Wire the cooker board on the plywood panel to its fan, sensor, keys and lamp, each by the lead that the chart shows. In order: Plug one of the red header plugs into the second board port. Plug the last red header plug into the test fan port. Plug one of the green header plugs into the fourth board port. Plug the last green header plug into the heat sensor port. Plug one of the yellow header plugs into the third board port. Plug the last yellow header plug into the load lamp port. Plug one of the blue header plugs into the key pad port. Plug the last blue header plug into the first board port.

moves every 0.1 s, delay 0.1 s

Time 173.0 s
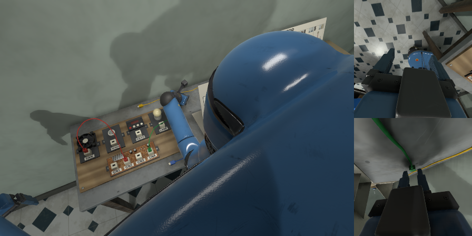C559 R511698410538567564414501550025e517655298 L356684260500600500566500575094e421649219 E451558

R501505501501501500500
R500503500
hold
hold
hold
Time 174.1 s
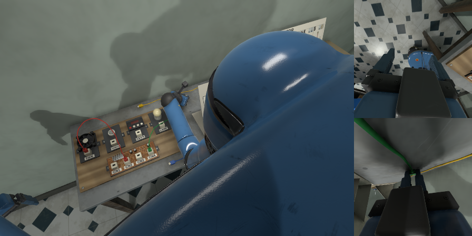C559 R511701411538567564414500551015e517655299 L356684260500600500566500575094e421649220 E451558

hold
hold
R499499500
R498495499500501501500
R496486497501502503500
R494477494502503505500
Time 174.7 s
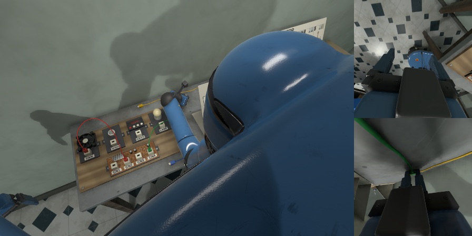C559 R511699410538567564414499552015e517655298 L356683260500600500566500575094e421649219 E451558

R492467492503506509500
R490461491504509512500
R489460491504510514500
R490461491504510515500
R490462491504510515500
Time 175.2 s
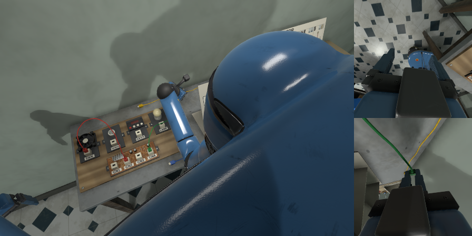C559 R505680406532570564425478562015e517655297 L356683260500600500566500575094e421649219 E451558

R490464492504510515500
R490465492503510516500
R491465492503510516500
R490466492503509515500
R488468490503509515500
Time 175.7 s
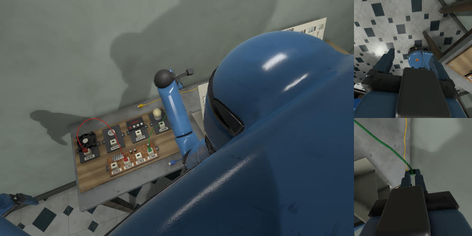C559 R500660401523574564448454572015e516654299 L356683260500600500566500575094e421649219 E451558

R486470488503509516500
R483473485502509516500
R480479482502509516500
R477484480502509516500
R475489479501509516500
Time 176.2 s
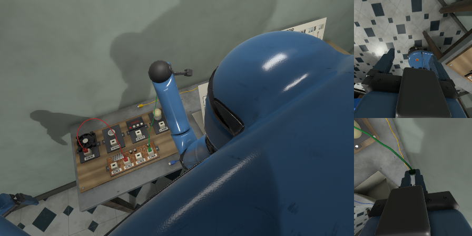C559 R490646393511575565477439576015e513653302 L356683260500600500566500575094e421649219 E451558

R474493478500509516500
R473497477500509516500
R473499476500508516500
R473500476500508516500
R472500476499509516500
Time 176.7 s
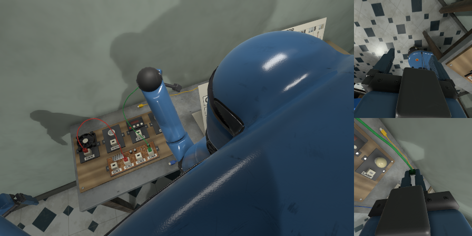C559 R477643382500576565506436576015e511654298 L356684260500600500566500575094e421649219 E451558

R472500475498509516500
R471500475498509516500
R471500475498510516500
R471499474498510516500
R470500473497510515500
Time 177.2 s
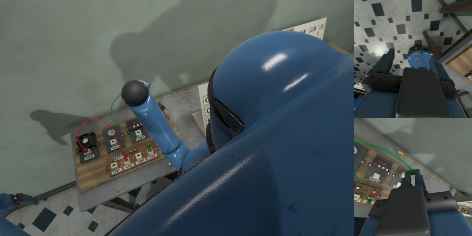C559 R460643367488576564542446573015e510655293 L356684260500600500566500575094e421649219 E451558

R469500473496510515500
R468500473496510515500
R468500472496510515500
R467500471496511514500
R466501470495511514500
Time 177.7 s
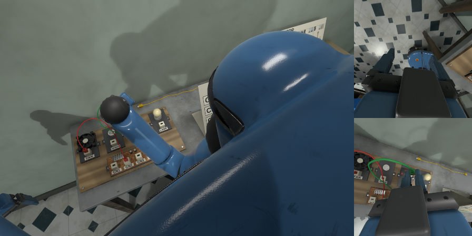C559 R443643351479575562568466564015e507655289 L356683260500600500566500575094e421649219 E451558

R465505469495511514500
R466512470495512513500
R472526475495512513500
R479539481495511512500
R489547489496510510500
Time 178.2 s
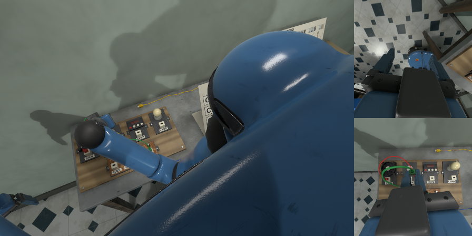C559 R426650337475575561586488550015e503654286 L357684260500600500566500575094e421649219 E451558

R496551496497508508500
R500552500498504505500
R501549500
R501539500
R501527500
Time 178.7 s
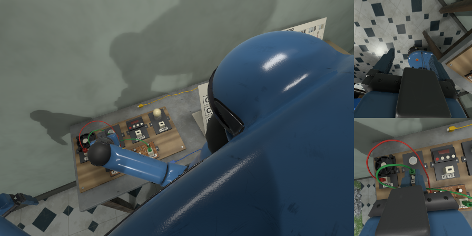C559 R423679334474575561592500540015e513656283 L356683260500600500566500575094e421649219 E451558

R501515501
R501507501
R501502500
hold
hold
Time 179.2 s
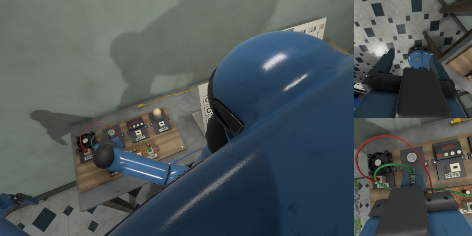C559 R423684334473575561592500540015e515656282 L356683260500600500566500575094e421649219 E451558

hold
hold
R500501500
R501504500
R501505500
R500505500
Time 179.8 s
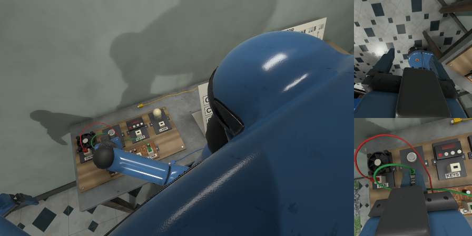C559 R423685334473575561592500540015e515656282 L356684260500600500566500575094e421649219 E451558

R500505500
R500505500
R500505500
R500506499
R501507500
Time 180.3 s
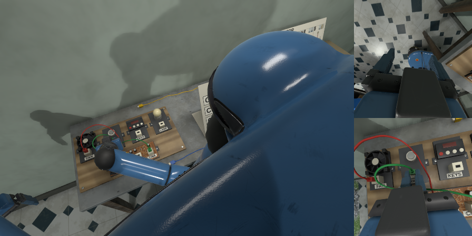C559 R423688335473574561592500540015e516656282 L356683260500600500566500575094e421649219 E451558

R501509500
R501511500
R501510500
R501508500
R501508500
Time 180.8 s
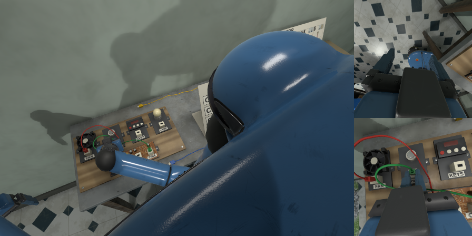C559 R422690335473574562592500540015e516656282 L356684260500600500566500575094e421649220 E451558

hold
R501508500498500498500
hold
hold
R501505500
R501502499498500498510
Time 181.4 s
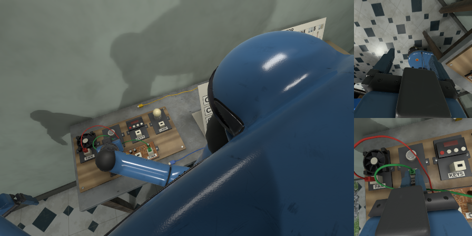C559 R422690335473573562592500540015e516656282 L356683260500600500566500575094e421649220 E451558

R501501499
hold
hold
R500499500
hold
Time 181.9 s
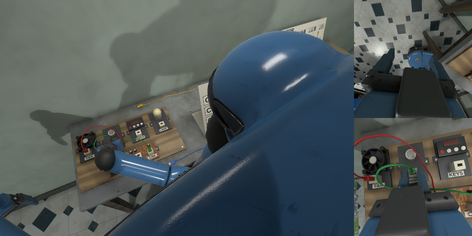C559 R423690334474575561592499540025e516656282 L356683260500600500566500575094e421649219 E451558

hold
R500499500
R500498499
R501495497
R503489493
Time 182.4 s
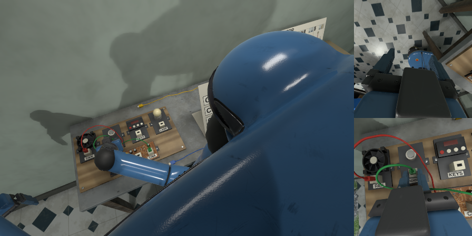C559 R423689334474575561592499540025e516656282 L356683260500600500566500575094e421649219 E451558

R506482488
R507470484
R508460482
R506453485
R504449491
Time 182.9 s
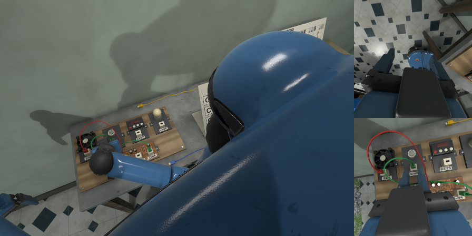C559 R426674326474575561592500540025e517656281 L356683260500600500566500575094e421649219 E451558

R501448496499501501500
R500448500499502502500
R501450503497505506500
R503454506494507510500
R506461512493508513500
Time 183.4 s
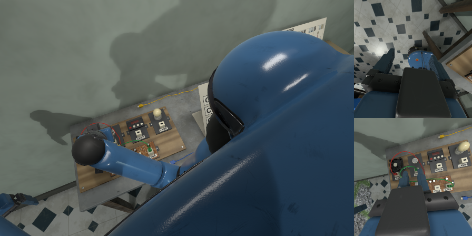C559 R427646325471575559593508536025e505655283 L356684260500600500566500575094e421649219 E451558

R510468519493509514500
R514477526492509514500
R515485530492509514500
R516492531492508513500
R516497530491507513500
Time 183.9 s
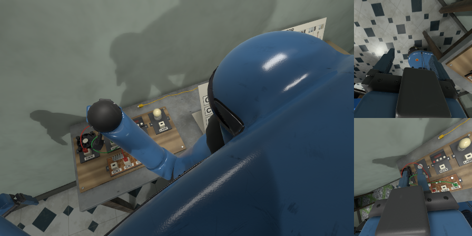C559 R434632338460575553592536517025e500653289 L356683260500600500566500575094e421649219 E451558

R516499530491507514500
R516500530491507514500
R516500529490507513500
R516499529489507512500
R515499529489507512500
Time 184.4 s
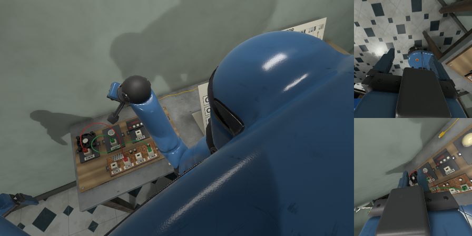C559 R442632354448572545580560496025e507654295 L356683260500600500566500575094e421649219 E451558

R515500528489506512500
R515502528489506512500
R514503528488506512500
R513506527487506511500
R513511526487506510500
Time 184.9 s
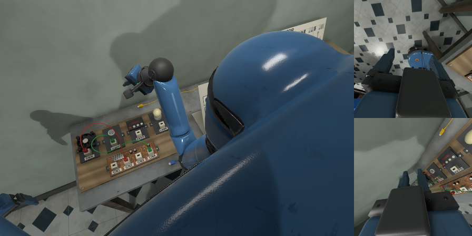C559 R450633370436568536563573473025e512653302 L356683260500600500566500575094e421649219 E451558

R511517523487506510500
R508521520486507509500
R506525516486507508500
R504528513486506508500
R502530510486506508500
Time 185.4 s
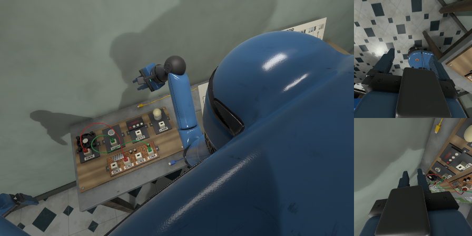C559 R455644381428565526545571446025e516653305 L356683260500600500566500575094e421649219 E451558

R501531508486507508500
R501532507485507507500
R501532507485507506500
R500532508485508506500
R500534508485508506500
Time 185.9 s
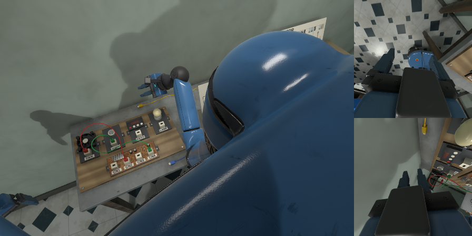C559 R455662386422561518527558423025e518654303 L356683260500600500566500575094e421649219 E451558

R501535508485508506500
R501535508485508505500
R501536509486508504500
R501535509487508504500
R501529507490506503500
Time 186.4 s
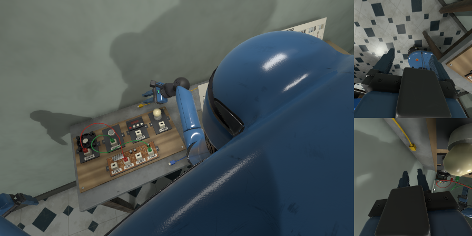C559 R456682391419557513509535407025e519653304 L356683260500600500566500575094e421649219 E451558

R501521505493504502500
R500512503496503501500
R500505501
R500502500499501500500
hold
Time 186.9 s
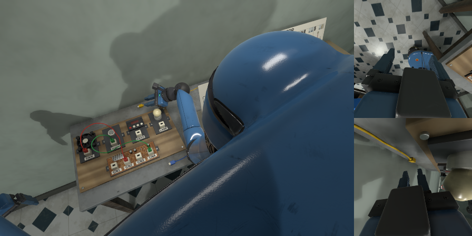C559 R456690393418555513503526403025e519653307 L356683260500600500566500575094e421649219 E451558

R500499500
hold
hold
R496502500500499500500
R490505502
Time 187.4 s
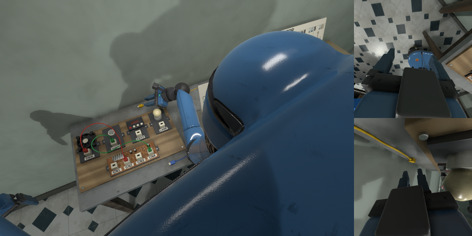C559 R456690393418556512503525403025e519653307 L356683260500600500566500575094e421649219 E451558

R485509504501498500500
R482512504
R483513503500499500500
R487513503500499500500
R492511501
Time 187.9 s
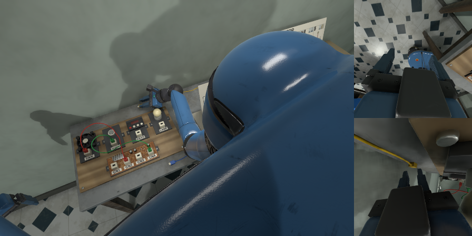C559 R447696395417555510505526404025e516651312 L356684260500600500566500575094e421649219 E451558

R496508501
R499506500
R499503500
hold
hold
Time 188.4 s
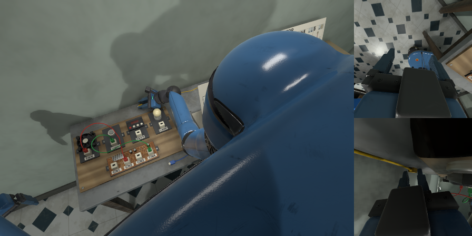C559 R445699395417555510506526404025e514650314 L356683260500600500566500575094e421649220 E451558

R500503500500500500475
hold
hold
R499503500500500499500
hold
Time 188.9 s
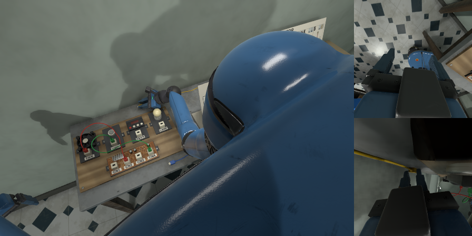C559 R445699395417555510505526404018e515650314 L356683260500600500566500575094e421649220 E451558

hold
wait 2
R500501499
R500497499
R500488499
R500478498
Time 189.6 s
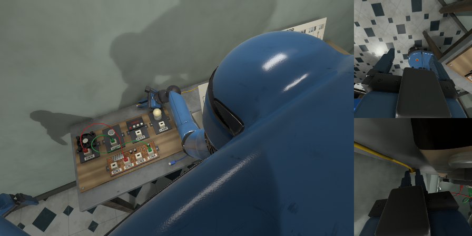C559 R445698395417555510506526404015e515650313 L356684260500600500566500575094e421649219 E451558

R501469493504496497500
R502462489508493494500
R502463486510491492500
R501468484511490491500
R501471484512489491500
